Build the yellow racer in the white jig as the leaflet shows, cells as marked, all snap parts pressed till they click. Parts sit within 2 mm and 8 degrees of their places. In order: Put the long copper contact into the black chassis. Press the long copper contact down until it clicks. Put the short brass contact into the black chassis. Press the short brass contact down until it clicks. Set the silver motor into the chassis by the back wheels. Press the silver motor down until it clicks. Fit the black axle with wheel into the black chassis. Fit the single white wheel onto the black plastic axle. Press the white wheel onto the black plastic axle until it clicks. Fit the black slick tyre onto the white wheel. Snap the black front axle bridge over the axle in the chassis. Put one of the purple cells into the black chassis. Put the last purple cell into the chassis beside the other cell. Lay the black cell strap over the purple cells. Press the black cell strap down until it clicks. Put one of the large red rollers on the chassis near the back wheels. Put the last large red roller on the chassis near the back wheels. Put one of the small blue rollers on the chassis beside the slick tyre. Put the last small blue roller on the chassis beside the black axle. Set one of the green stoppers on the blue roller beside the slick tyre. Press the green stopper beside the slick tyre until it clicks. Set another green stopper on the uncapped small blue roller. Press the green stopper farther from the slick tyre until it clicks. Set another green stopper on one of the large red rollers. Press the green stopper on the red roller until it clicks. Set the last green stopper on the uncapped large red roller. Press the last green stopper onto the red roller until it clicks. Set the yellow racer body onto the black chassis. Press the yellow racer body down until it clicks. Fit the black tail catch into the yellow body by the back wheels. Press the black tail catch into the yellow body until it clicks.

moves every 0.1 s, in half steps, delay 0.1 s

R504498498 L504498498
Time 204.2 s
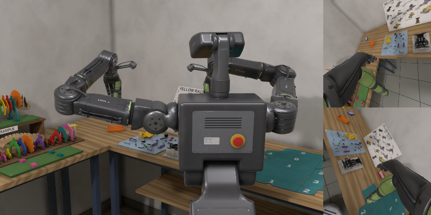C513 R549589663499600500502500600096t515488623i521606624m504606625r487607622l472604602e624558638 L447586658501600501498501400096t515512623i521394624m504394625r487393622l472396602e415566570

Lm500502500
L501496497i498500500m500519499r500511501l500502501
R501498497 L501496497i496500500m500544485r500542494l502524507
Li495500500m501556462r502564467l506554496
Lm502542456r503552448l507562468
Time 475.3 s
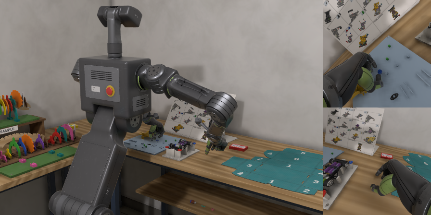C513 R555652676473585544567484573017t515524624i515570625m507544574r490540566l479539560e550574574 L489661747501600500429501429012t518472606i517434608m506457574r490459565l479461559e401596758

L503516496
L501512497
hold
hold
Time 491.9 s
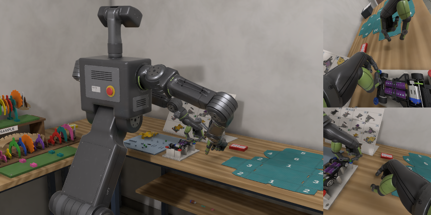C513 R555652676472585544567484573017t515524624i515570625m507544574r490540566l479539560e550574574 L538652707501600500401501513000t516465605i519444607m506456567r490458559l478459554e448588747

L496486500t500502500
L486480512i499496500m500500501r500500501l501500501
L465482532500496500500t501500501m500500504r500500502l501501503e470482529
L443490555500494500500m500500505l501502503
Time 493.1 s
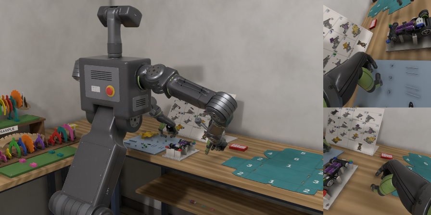C513 R555652676473586544567484573017t515524624i515570625m507544574r490540566l479539560e550574574 L504658741500600500400500501007t518468606i518437608m506457574r490459565l478461559e413584764

L485508510
L496500502r500501501
hold
hold
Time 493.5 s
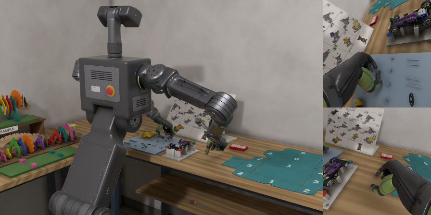C513 R555652676473585544567484573017t515524624i515570625m507544574r490540566l479539560e550574574 L502660743500600500400500500007t518468606i518437608m506457574r490460566l478461559e409585764

hold
L499508498
L503516496499502498500
L503512496
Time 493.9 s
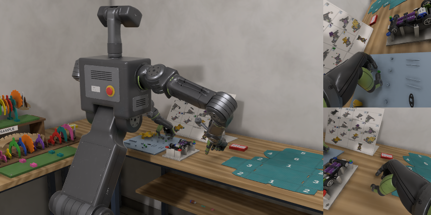C513 R555652676473586544567484573017t515524624i515570625m507544574r490540566l479539560e550574574 L502661743500600500400500500007t518468606i518437608m506457574r490460566l478461559e409585763

hold
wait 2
Lt500495500i500505500
hold
Li501505500
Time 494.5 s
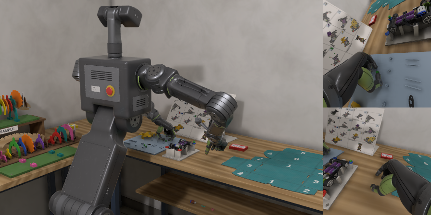C513 R555652676473586544567484573017t515524624i515570625m507544574r490540566l479539560e550574574 L502662742501600499400501501006t518468606i518438608m506457574r490460566l478461559e410586763

Li501505500
Li501505500
Lt500504500i500505499
Lt500502500i500501499
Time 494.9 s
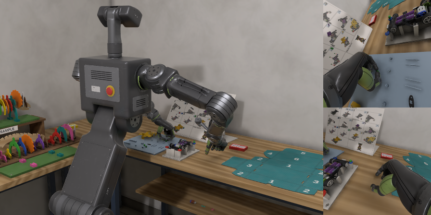C513 R555652676473586544567484573017t515524624i515570625m507544574r490540566l479539560e550574574 L502662742501600499400501501000t518464606i519444609m506456574r490460566l478461559e410586763

Lt500498498i500502498m500500499r500500499l501500499
Lt501494498i501504498m500500497r500500497l501500497
hold
Li501505498m500500497r500500497
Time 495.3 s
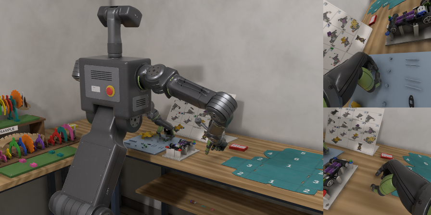C513 R555652676473586544567484573017t515524624i515570625m507544574r490540566l479539560e550574574 L502662742501600499400501501000t518465606i519446608m507456573r490460565l479461558e410586763

Lt500495498m500500497r500500497l501499498
Lm500500497l501499498
Lm500500497r500500497l500499498
hold
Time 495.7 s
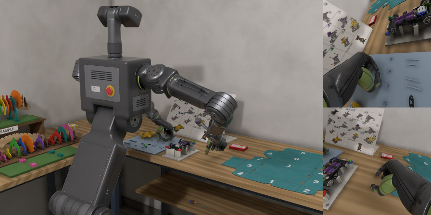C513 R555652676473585544567484573017t515524624i515570625m507544574r490540566l479539560e550574574 L502662742501600499400501501000t518465607i519446608m507456569r490460561l479460555e410586763

L497492499m500500497r500499497l500500498
L499482498
L510472485m500500497r500499498l500499498
L527468465
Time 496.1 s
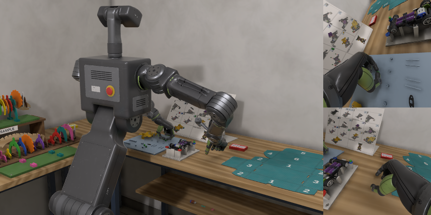C513 R555652676473586544567484573017t515524624i515570625m507544574r490540566l479539560e550574574 L503661742501600500400501501000t517465607i519446608m507456566r490459558l479460553e409585763

L545464445500498500500m500499498r500499499
L559462428e570502488
L562462424
L556466430r499499499l500499499
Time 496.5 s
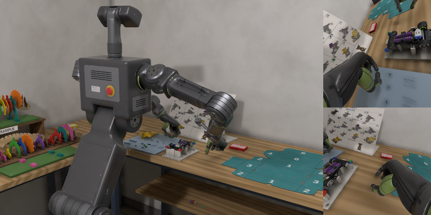C513 R555652676473586544567484573017t515524624i515570625m507544574r490540566l479539560e550574574 L512654731501600499400501500000t517465607i519446608m507455563r490458557l478459552e420586762

L544478445502498499500
L530492462
L516502478500500500500
L504502491
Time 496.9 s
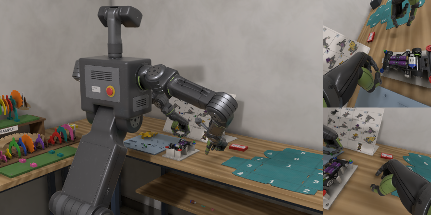C513 R555652676472585544567484573017t515524624i515570625m507544574r490540566l479539560e550574574 L522649719501600500400501499000t517465607i519446608m507455563r490458556l478458551e432587757

hold
hold
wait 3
L500500500
hold
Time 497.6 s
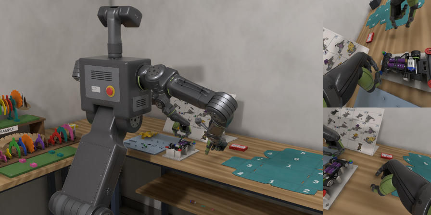C513 R555652676473586544567484573017t515524624i515570625m507544574r490540566l479539560e550574574 L523650718500600500400500500000t517465607i519446608m507455563r490458556l478458551e433588756

L499500498
hold
L497502499
L497502499
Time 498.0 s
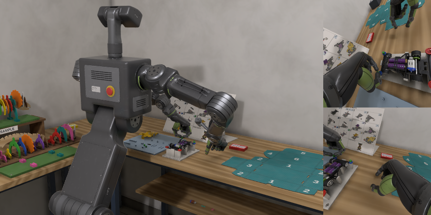C513 R555652676473586544567484573017t515524624i515570625m507544574r490540566l479539560e550574574 L523650718500600500400500500000t517465607i519446608m507455563r490458556l478458551e433588756

L497504499
hold
hold
hold
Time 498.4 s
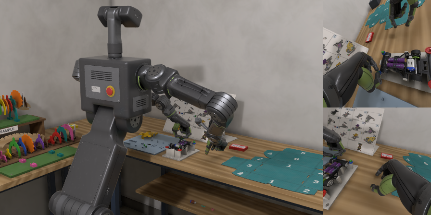C513 R555652676472585544567484573017t515524624i515570625m507544574r490540566l479539560e550574574 L523651717500600500400500500000t517465607i519446608m507455563r490458556l478458551e433589756

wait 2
Lt501496498i501504498
Lt500499499i500501499
Lt500501500i500499500
Lt500504500i500496500
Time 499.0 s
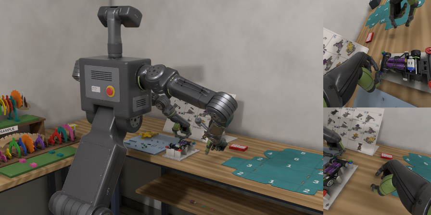C513 R555652676473585544567484573017t515524624i515570625m507544574r490540566l479539560e550574574 L523651717500600500400500500000t518465607i519446608m507455563r490458556l478458551e433589756

Lt500503500i500497500
Lt500499500i499495500m500501504r500500503l500501503
Lt500498500i499497500m500502507r500501504
Lm500501509r501503504l501502506
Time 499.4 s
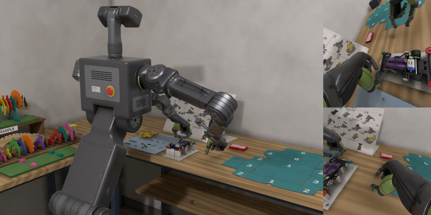C513 R555652676473585544567484573017t515524624i515570625m507544574r490540566l479539560e550574574 L523651717500600500400500500003t518467607i519442608m507456565r490458557l478459552e433589756

Lt500499500r500501505l501501503
L496498502m500499504
L493498504r500500504l500500502
L495498503m500500502r500500502
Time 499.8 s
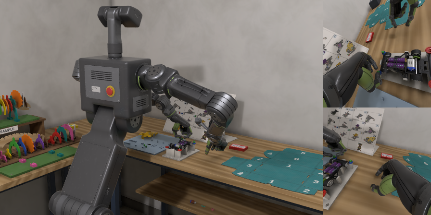C513 R555652676472585544567484573017t515524624i515570625m507544574r490540566l479539560e550574574 L523651718500600500400500500002t518466607i518440608m507457573r490459563l478460556e433589756

Lr500500502
Lr500500502l500500501
hold
Lt500496500i501505500l501501502
hold
Lt500496500i500505500
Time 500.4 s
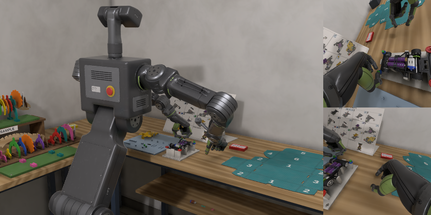C513 R555652676472585544567484573017t515524624i515570625m507544574r490540566l479539560e550574574 L523651718500600500400500500001t518465607i519441608m507457574r490460566l478460559e433589756

Li500505500
Lt501494495i501508495m500500499r500500498l500500499
Lt502486489i503515489m500500497r500500497l500500497
L496500500t503479483i505520483l501500497
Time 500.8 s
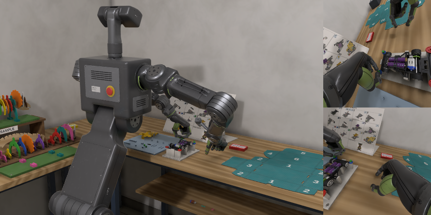C513 R555652676473585544567484573017t515524624i515570625m507544574r490540566l479539560e550574574 L523651718501600500400501500000t517463607i519445609m507457574r490460566l479461560e433589756

Lt503478484i505519484m500500497r500500497
Lt503477484i504521484m500500497r500500497l501499497
L497502499i505521484m500500497
L498508501m500500497r500500497
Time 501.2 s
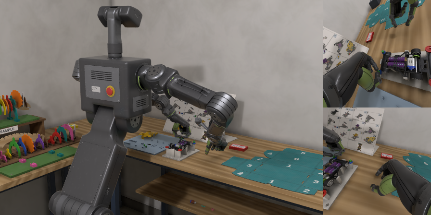C513 R555652676473585544567484573017t515524624i515570625m507544574r490540566l479539560e550574574 L523651718500600500400500500000t517463607i519445608m507457570r490460562l479461556e433589756

L497512499m500500497r500500497l500500498
L497516499
L497520499m500500497r500499497l500500498
L496524500
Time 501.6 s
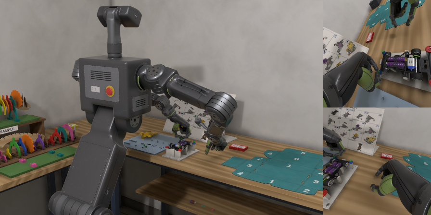C513 R555652676473585544567484573017t515524624i515570625m507544574r490540566l479539560e550574574 L523652718501600500400501500000t517463606i519445608m507457567r490460559l479460553e433589756

L496528500
L494530501t504477485m500499498r499499499l500499499
L492526502
L492522502
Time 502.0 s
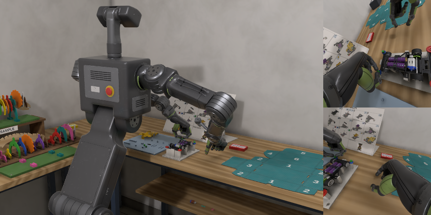C513 R555652676473585544567484573017t515524624i515570625m507544574r490540566l479539560e550574574 L524652718502600500400502500000t517464605i519445608m507456564r490459557l479460552e433590756

L492516502m500499499r500499499l500499499
L492512502
hold
hold
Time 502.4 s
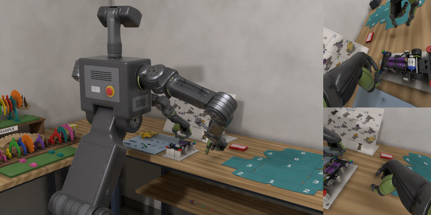C513 R555652676473585544567484573017t515524624i515570625m507544574r490540566l479539560e550574574 L524652718501600500400501500000t517464606i519445608m507455563r490458556l478458551e433590756

L494508501t503482490i504517489r500499500
L494506501t501494497i501506497r500499500
L494504501t500501500i500499500r500501500
L494502501t500504500i500497500r500501500
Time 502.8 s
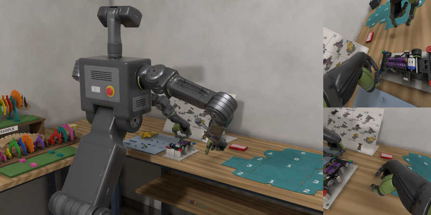C513 R555652676473585544567484573017t515524624i515570625m507544574r490540566l479539560e550574574 L523652718501600500400501500000t517464606i519446608m507455563r490457556l478458551e433589756

L494494501t500506501i499495500e504490503
L493484499t500507501i499491500m500501505r500501504l500501504
L474478498500506500500t500502500i499494500m500502507l500501503
L447484498500512500500m499501508r500501507l501502506
